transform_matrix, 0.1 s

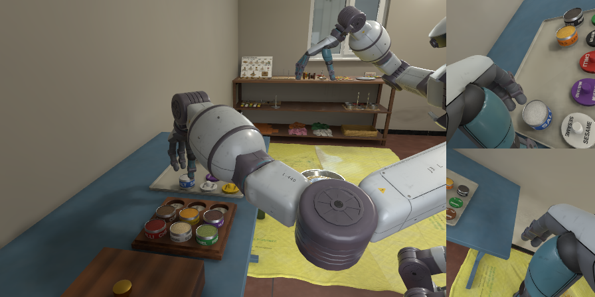R 591 -363 1117, 0 0 -100, 100 0 0, 119, tips 21 -14 152, 30 130 154, 6 130 155. L 899 245 885, 0 0 -100, -84 54 0, 59, tips 22 -18 154, 34 -98 155, 9 -98 155. Base. Camera 439 960 1265, 39 -85 -35, -91 -40 -2
right matrix: 0.001 1.000 0.001 0.591 1.000 -0.001 -0.001 -0.363 -0.001 0.001 -1.000 1.117; gripper: 0.119; thumb: 0.021 -0.014 0.152; index: 0.030 0.130 0.154; middle: 0.006 0.130 0.155
left matrix: -0.540 -0.841 -0.005 0.899 -0.841 0.540 0.000 0.245 0.003 0.004 -1.000 0.885; gripper: 0.059; thumb: 0.022 -0.018 0.154; index: 0.034 -0.098 0.155; middle: 0.009 -0.098 0.155
base: 0.000 0.000 0.000

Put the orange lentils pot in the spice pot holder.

right matrix: 0.001 1.000 0.001 0.591 1.000 -0.001 0.000 -0.364 0.000 0.001 -1.000 1.117
left matrix: -0.541 -0.841 0.000 0.912 -0.841 0.541 -0.001 0.186 0.001 0.000 -1.000 0.885
